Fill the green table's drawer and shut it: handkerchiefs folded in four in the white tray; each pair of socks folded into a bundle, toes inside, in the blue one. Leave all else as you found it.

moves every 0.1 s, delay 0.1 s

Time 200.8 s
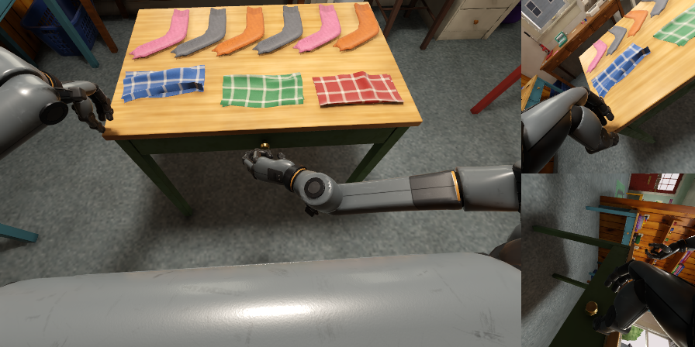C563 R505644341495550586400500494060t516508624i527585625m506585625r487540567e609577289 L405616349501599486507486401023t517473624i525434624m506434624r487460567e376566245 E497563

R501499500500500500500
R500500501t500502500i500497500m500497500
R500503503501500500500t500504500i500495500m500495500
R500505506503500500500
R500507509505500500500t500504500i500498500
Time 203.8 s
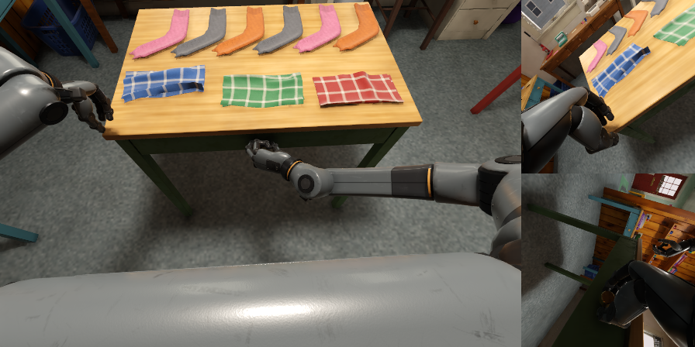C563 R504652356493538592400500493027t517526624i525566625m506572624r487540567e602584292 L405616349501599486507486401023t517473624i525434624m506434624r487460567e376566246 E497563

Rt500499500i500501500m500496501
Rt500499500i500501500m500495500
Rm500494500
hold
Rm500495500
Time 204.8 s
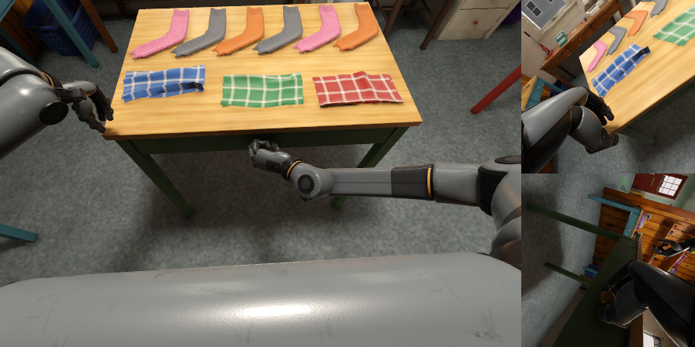C563 R504652356493538592400500493021t517525624i525566625m506560624r487540567e602584292 L405616349501599486507486401023t517473624i525434624m506434624r487460567e376566246 E497563

R501500503500501500500m500496501
Rm500496501
Rt500502499i500498499m500501500
Rt501514497i499493498m500496498r500500499
Rt503526492i499487496m500491494r500500497
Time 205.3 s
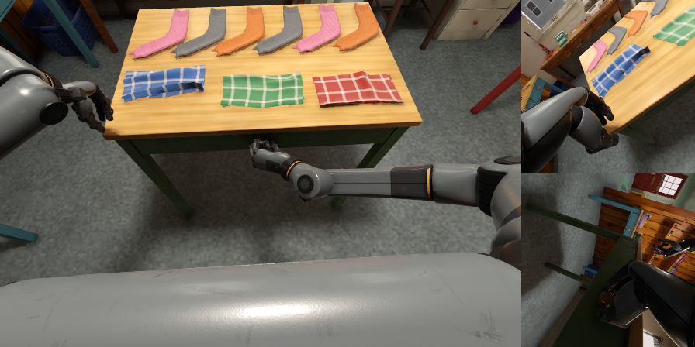C563 R504652356494538592400500493018t517527623i525565624m506558624r487540567e601584292 L405616349501599486507486401023t517473624i525434624m506434624r487460567e376566246 E497563

Rt504532488i499483495m500486493
Rm500486493r500500497
Rr500500497
Rr500500497
Rr500500497
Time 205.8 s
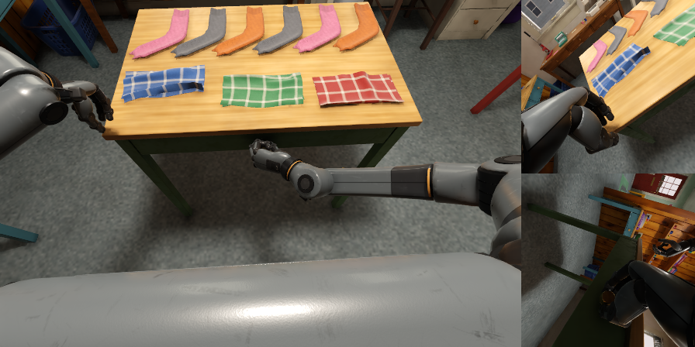C563 R504652356493537592400500493014t516530623i525563624m506557623r487540562e601584292 L405616349501599486507486401023t517473624i525434624m506434624r487460567e376566246 E497563

hold
Rr500501497
hold
R501499501
R501499497r500501498
R501500492e502500499
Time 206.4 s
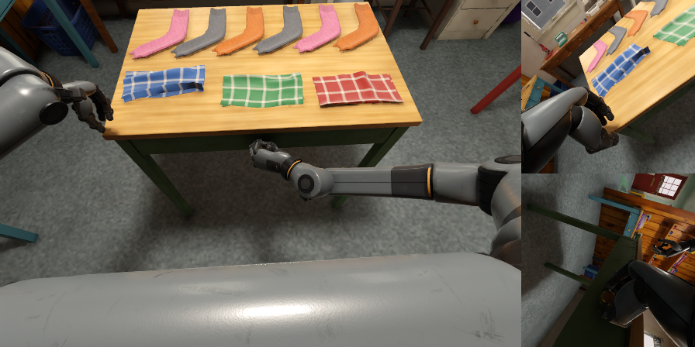C563 R504652356493537592400500493014t516530623i525563625m506557624r487541558e602584292 L405616349501599486507486401023t517473624i525434624m506434624r487460567e376566245 E497563

R501500486
R502500481
R501500479
R501500479
R501500477498501500500
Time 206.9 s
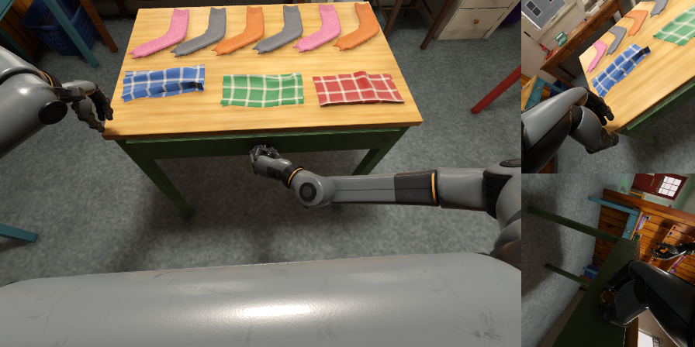C563 R505652350493537593400500493014t516530623i525563625m506557624r487542556e603584290 L405616349501599486507486401023t517473624i525434624m506434624r487460567e376566245 E497563

R501499476496501499500
R501499474495501499500
R501499474495501500500e506498493
R501500473494501500500t505529488i499484494m500487494r500501500e506498494
R501500473494501499500e506499493
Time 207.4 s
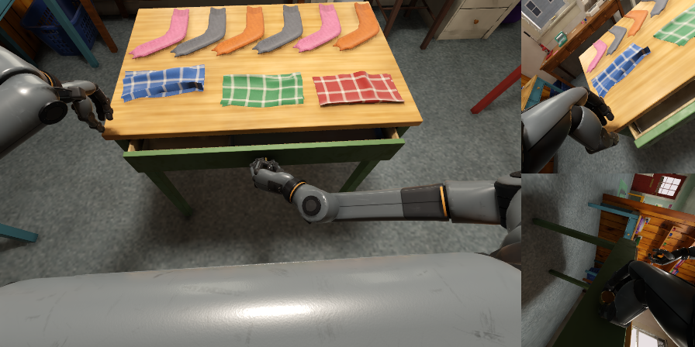C563 R505652337494543590400500493014t516529623i525563625m506557623r486542556e607584285 L405616349501599486507486401023t517473624i525434624m506434624r487460567e376566245 E497563

R501500473494501499500
R501500473494501500500
R501500473494501500500
R501500473493501499500
R502500474493501499500
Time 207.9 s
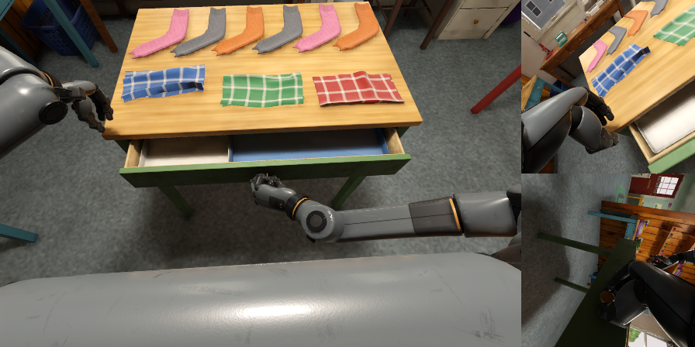C563 R506652324494550586400500493014t517529623i525563625m506556622r486543556e610583281 L405616349501599486507486401023t517473624i525434624m506434624r487460567e376566245 E497563

R502500475494501500500
R502500477494501500500e503498496
R502500478494501499500t505531488m500489496
R502500480494501499500
R502501481494501500500
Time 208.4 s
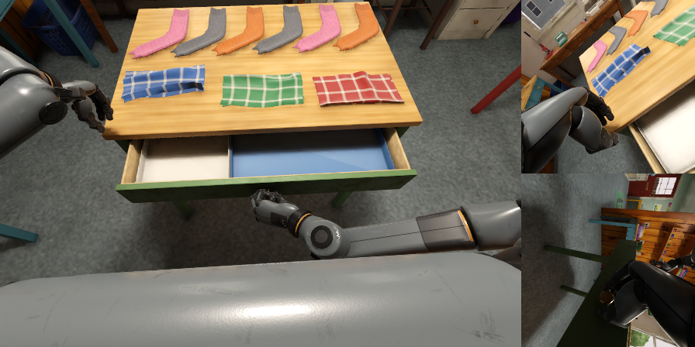C563 R507652314494556583400500493015t516528623i525563625m506556622r486543556e612583279 L405616349501599486507486401023t517473624i525434624m506434624r487460567e376566245 E497563

R501501483495502500500
R501501486496502499500
R501501492496501499500m500490498
R501501496
hold
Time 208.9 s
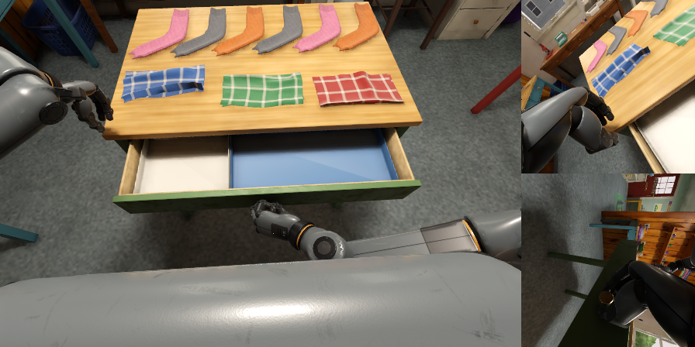C563 R507652307494560580400500493015t516528623i525563625m506556622r486543556e613583276 L405616349501599486507486401023t517473624i525434624m506434624r487460567e376566245 E497563

hold
R501501495
R501501491496501499500
R502501487495501499500
R502501486494502500500
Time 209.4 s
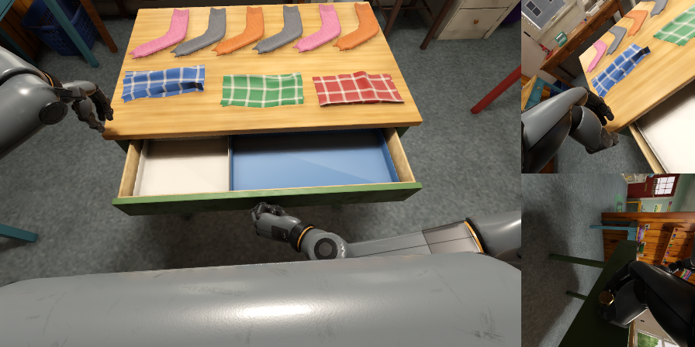C563 R507652304494562578400500492015t516528623i525563625m506556622r486543556e614583275 L405616349501599486507486401023t517473624i525434624m506434624r487460567e376566245 E497563

R502501485494502499500
R502501485494501499500i499483493m500491498
R502501485494501499500
R502501485494502499500e501499500
R502501487494502499500m500492499
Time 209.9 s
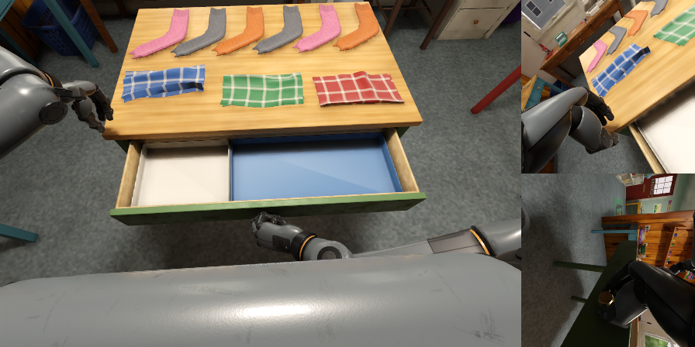C563 R508652297494567574400500493015t516528623i525563625m506556621r486543556e615583274 L405616349501599486507486401023t517473624i525434624m506434624r487460567e376566245 E497563

R501501490
R501501494496501499500
hold
hold
Rt505525492i499487495m500495500
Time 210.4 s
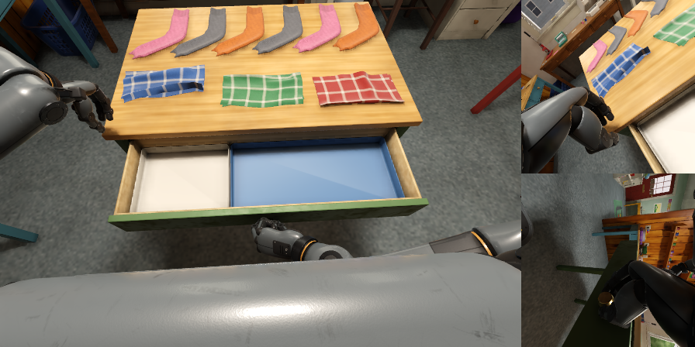C563 R508652294494570571400500493015t515528623i525563625m506556621r486543556e615582274 L405616349501599486507486401023t517473624i525434624m506434624r487460567e376566245 E497563

Rt502509498i500496499m500498500
Rt500499500i500501500m500501500
R501501499t500499500i500501500
Rt501498500i500501500m500502500
Rt501498500i500502500m500503501
Rt501495500i500505500m500508501r500499502
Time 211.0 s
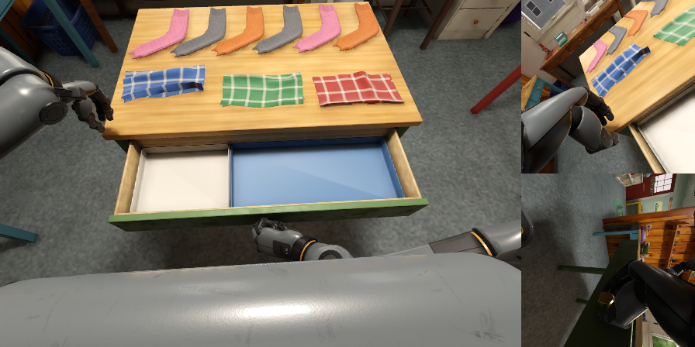C563 R508652294496571570400500494021t515525624i525566625m506559622r486543556e615582274 L405616349501599486507486401023t517473624i525434624m506434624r487460567e376566245 E497563

Rt501490500i501511499m500517502r500499505
R500500500t501489500i501512500m500520502r500499505
Rt501493500i501508500m500513502r500499505
Rm500508501r500499505
Rm500505501r500499504
